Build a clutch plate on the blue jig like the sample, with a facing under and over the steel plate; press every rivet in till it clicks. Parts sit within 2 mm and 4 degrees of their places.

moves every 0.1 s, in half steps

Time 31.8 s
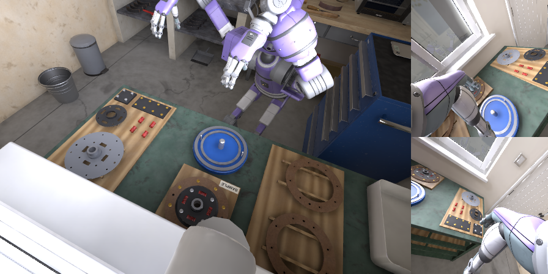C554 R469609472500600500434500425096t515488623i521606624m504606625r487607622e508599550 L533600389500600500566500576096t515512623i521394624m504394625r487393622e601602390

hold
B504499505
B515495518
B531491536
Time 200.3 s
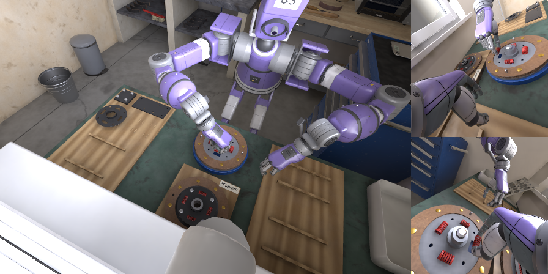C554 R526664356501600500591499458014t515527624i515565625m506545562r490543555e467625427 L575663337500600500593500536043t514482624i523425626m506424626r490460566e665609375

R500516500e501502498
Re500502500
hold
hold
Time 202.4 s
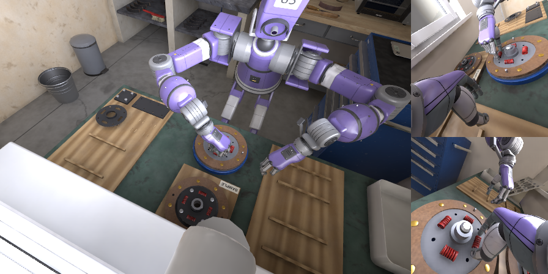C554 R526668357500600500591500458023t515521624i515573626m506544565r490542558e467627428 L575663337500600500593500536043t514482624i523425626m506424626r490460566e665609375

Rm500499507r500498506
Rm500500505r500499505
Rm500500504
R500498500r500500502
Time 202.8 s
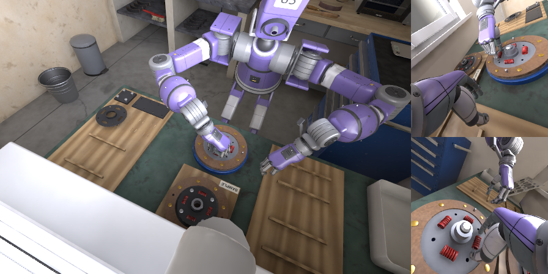C554 R526668357500600500591500458026t515518624i515576626m506543573r490540565e467627428 L575663337500600500593500536043t514482624i523425626m506424626r490460566e665609375

R500490500
R500480500
R499468502
R490460505
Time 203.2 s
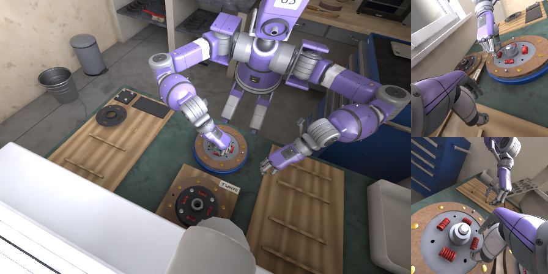C554 R525665357500600500591500458026t515518624i515576626m506543574r490540566e466625427 L575664337500600500593500536043t514482624i523425626m506424626r490460566e665609375

R467452513
R442452524500502500500
R420470534500514500500e460484564
R405488539500526500500e455490578
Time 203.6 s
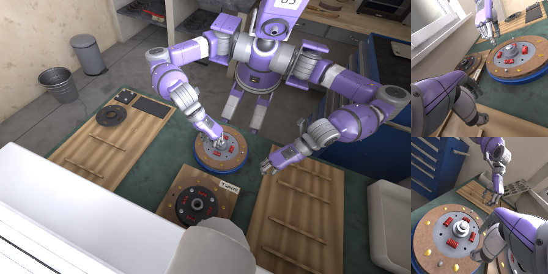C554 R515656361500600500589500455026t515518624i515576626m506543574r490540566e462622435 L575663337500600500593500536043t514482624i523425626m506424626r490460566e665609375

R394498542500534500500e456494589
R395500544500536500500e463498590
R396500542500536500500e470496588
R396502542500534500500e477496587
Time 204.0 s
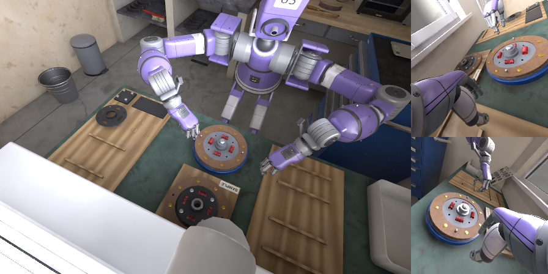C554 R493656370500600499575499434026t515518624i515576626m506543574r490540566e453621453 L575664337500600500593500536043t514482624i523425626m506424626r490460566e665609375

R396500542500534500500
R396500542502534501500
R394502542502536501500
R394502542500534500500
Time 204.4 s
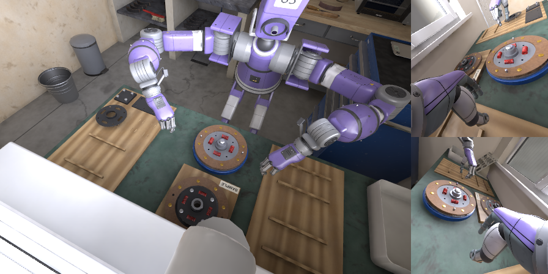C554 R472656379500600500557500418026t515518624i515576626m506543574r490540566e451620469 L575664337500600500593500536043t514482624i523425626m506424626r490460566e665609375

R394500542500534500500
R395500544500536500500
R395500544502536501500
R396500542502534501500
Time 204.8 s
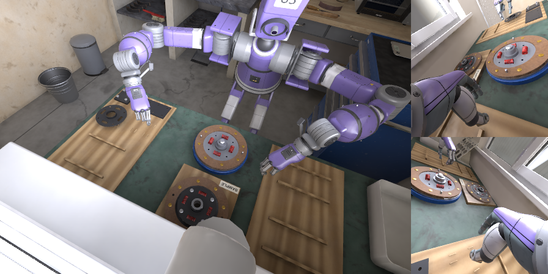C554 R450656387500600499534499406026t515518624i515576626m506543574r490540566e451620481 L575663337500600500593500536043t514482624i523425626m506424626r490460566e665609375

R396502542500534500500
R398502541500534500500
R394500542500536500500
R395500544502536501500
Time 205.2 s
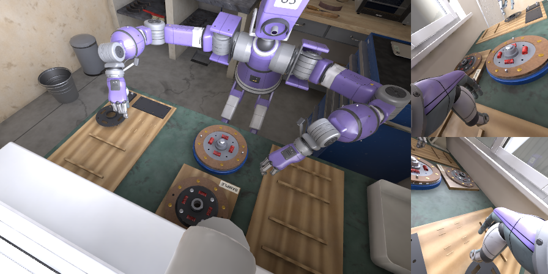C554 R428656396501600499510499401026t515518624i515576626m506543574r490540566e452619487 L575663337500600500593500536043t514482624i523425626m506424626r490460566e665609375

R399506542502536501500
R402514539502534501500
R427526529500534500500
R456536517499532502500
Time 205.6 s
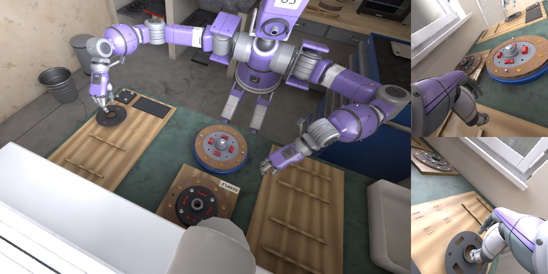C554 R409659404501600500485500401026t515518624i515576626m506543574r490540566e452620488 L575663337500600500593500536043t514482624i523425626m506424626r490460566e665609375

R482538508500522503500
R496530502
R500518500
hold
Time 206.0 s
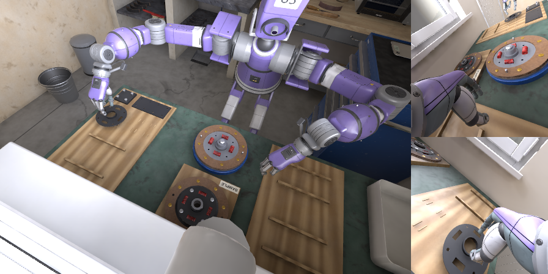C554 R406665405500600500476500403026t515518624i515576626m506543574r490540566e452620489 L575664337500600500593500536043t514482624i523425626m506424626r490460566e665609375

hold
hold
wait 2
Rt500497501i500504501
Rt500488501i500514501
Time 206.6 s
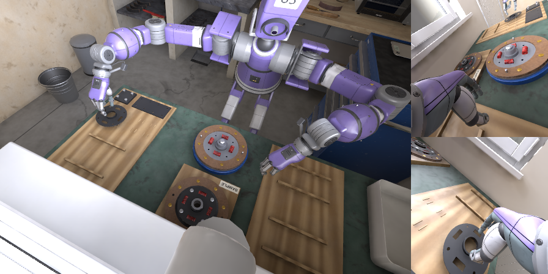C554 R406665405500600500476500403030t515516625i515579627m506543574r490540566e452620490 L575663337500600500593500536043t514482624i523425626m506424626r490460566e665609375

Rt500478500i500523499
Rt500475498i500523497
Rt500481497i500515497
hold
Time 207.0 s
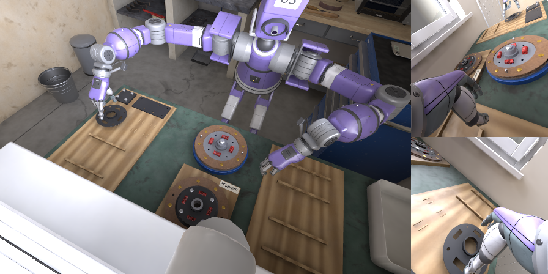C554 R406665405500600500476500403070t515490623i515605624m506543574r490540566e452620490 L575663337500600500593500536043t514482624i523425626m506424626r490460566e665609375

hold
Rt500499500
hold
hold
R500518500t500508502i500498501
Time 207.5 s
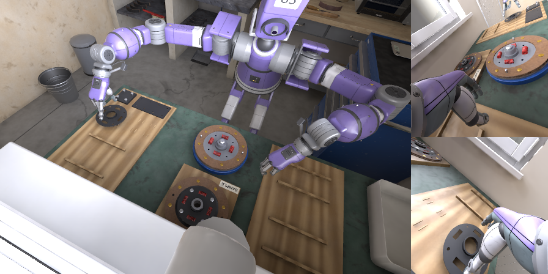C554 R406665405500600500476500403072t515488623i515606624m506543574r490540566e452620490 L575663337500600500593500536043t514482624i523425626m506424626r490460566e665609375

R500534500t500512502i500492502
R500538500t500511501i500489502
R500530500t500509499i500488500
R500516500t500509494i500489494
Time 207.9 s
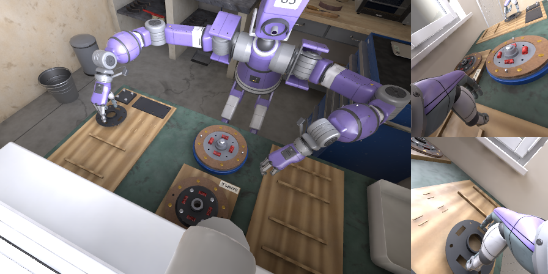C554 R406672405500600500476500403052t515501625i515593626m506543574r490540566e452621490 L575663337500600500593500536043t514482624i523425626m506424626r490460566e665609375

Rt500511488i500490489
Rt501511485i501490486
Rt500506498i500497499m500500499
Rt500499499i500500498m500500501
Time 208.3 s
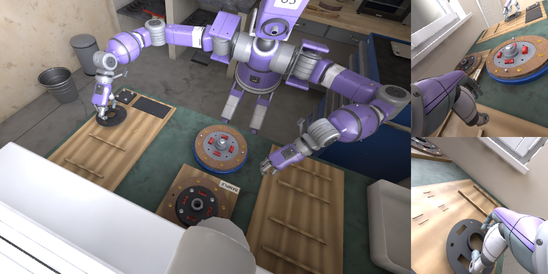C554 R406672405500600500476500403032t516515613i516580614m506543574r490540566e452621490 L575663337500600500593500536043t514482624i523425626m506424626r490460566e665609375

Rt500501495i500500499m500500501
Rt500504492i500499502m500500499r500500499
Rt500507495i500497504m500500497r500500497
R500502500t500498501i500500497m500501500r500500501
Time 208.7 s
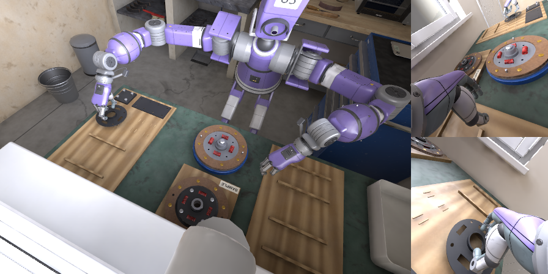C554 R406672405500600500476500403029t516518607i515580617m506543573r490540564e452621490 L575663337500600500593500536043t514482624i523425626m506424626r490460566e665609375

R500510500t500499501i500497494m500500501r500500501
R502516501t500497500i499503498m500500502r500500502
R502518501i500502500
R502516501t500502499i500499500m500500499r500500499
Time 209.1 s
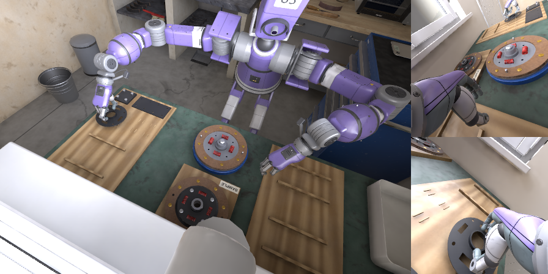C554 R407675405500600500476500403031t516516608i515581613m506543574r490540566e452622490 L575663337500600500593500536043t514482624i523425626m506424626r490460566e665609375

R500514500t500504499i501495498m500500497r500500497
R500510500501500498500m500500497
R500510500t501504499i501496498m500500497r500500497
Rm500500497r500500497
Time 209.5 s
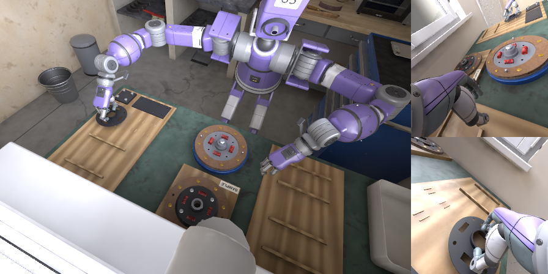C554 R407676405500600500476500403027t516518607i516576610m506543571r490540563e452622489 L575663337500600500593500536043t514482624i523425626m506424626r490460566e665609375

Rt500502499i500500498m500500497r500500497
Rt500501500i500501500m500500497r500501498
Ri500499500m500500499r500501500
Rt500503500i500496500
R500502500t501505499i501494499m500501499r500501499
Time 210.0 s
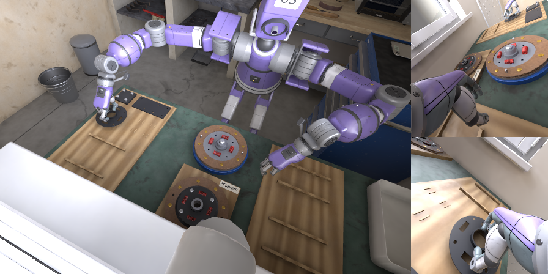C554 R407677405500600500476500403027t516519606i516577609m506543568r490541560e452622489 L575663337500600500593500536043t514482624i523425626m506424626r490460566e665609375

R500494500t501506499i501494499m500501498r500501498
R500484500t501507498i501494497m500500497r500501497
R500466500t501509498i501492496m500500497
R504452498i501492497r499501498
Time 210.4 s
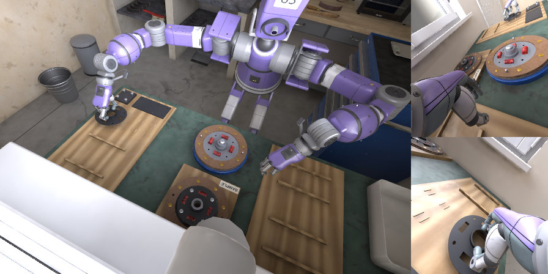C554 R407674405501600500476500403025t516520607i516576608m506544564r490542557e452622489 L575664337500600500593500536043t514482624i523425626m506424626r490460566e665609375

R518436495m500501498
R537428488
R567442479
R592468471
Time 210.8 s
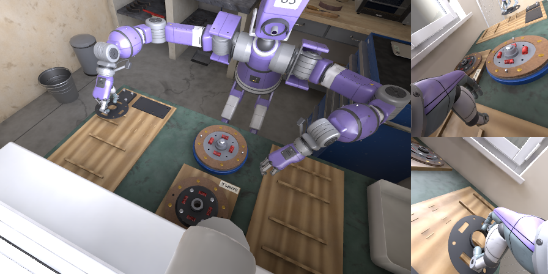C554 R414661403500600500476500403026t516520607i516576608m506545563r489543556e453619492 L575663337500600500593500536043t514482624i523425626m506424626r490460566e665609375

R606486468498500499500
R607494466
R611498464
R611500464
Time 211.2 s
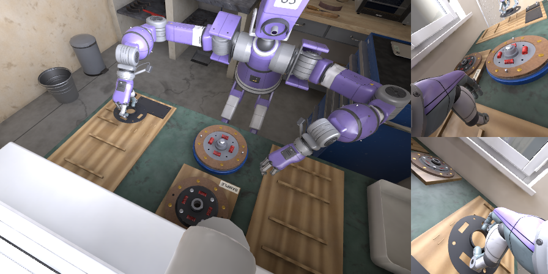C554 R437659396500600500475500403026t517520607i516576608m506545563r489543556e453619493 L575663337500600500593500536043t514482624i523425626m506424626r490460566e665609375

R610498466
R608498467500502500500e492504466
R611498464e492504458
R605498465
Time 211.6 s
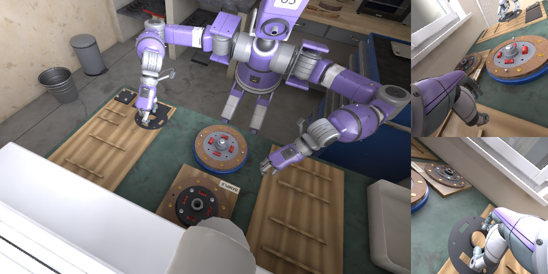C554 R459659389500600499475499403026t517520607i516576608m506545563r489543556e452620486 L575663337500600500593500536043t514482624i523425626m506424626r490460566e665609375

R608500465500500497500
R610500466
R608498467
R610498466
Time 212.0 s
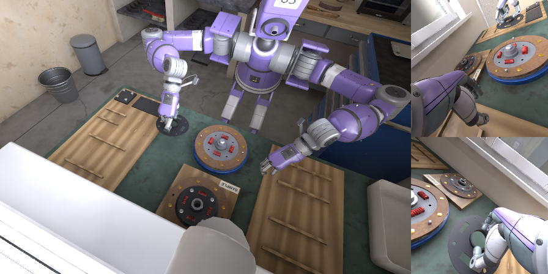C554 R482659382501600499474500403026t517520607i516576608m506545563r489543556e451623471 L575664337500600500593500536043t514482624i523425626m506424626r490460566e665609375

R610498463e513510397
R608498465t500509497i501493499e521506394
R607498466e530506393
R608500467e542506388
